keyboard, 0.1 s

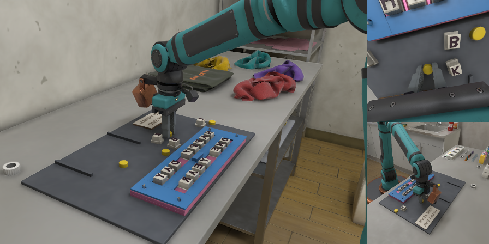R -28 416 880, 0 100 0, -47 0 -88, 21. Camera 437, 1 40 92, 100 -4 0

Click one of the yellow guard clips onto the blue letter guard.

> r5 x21
